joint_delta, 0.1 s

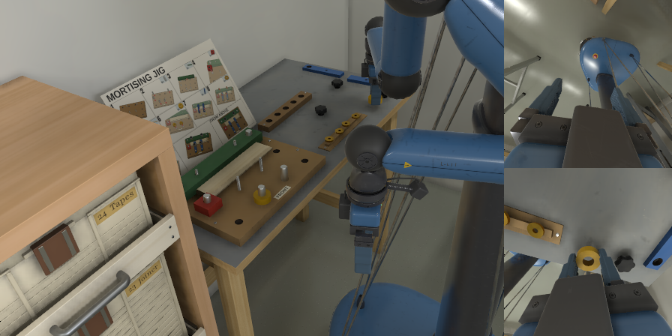R joints 80 -5 102 0 -97 -85, 138 -538 837, 0 0 -100, 9 -100 0, 42. L joints 0 -51 145 0 -94 0, 139 216 925, 0 0 -100, 0 -100 0, 94. Torso joints 756. Base. Camera 126 881 1596, 25 -77 -58, -97 -23 -11

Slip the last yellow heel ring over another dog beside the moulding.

R423485541500473577491 L502500500500500498500 B500500500
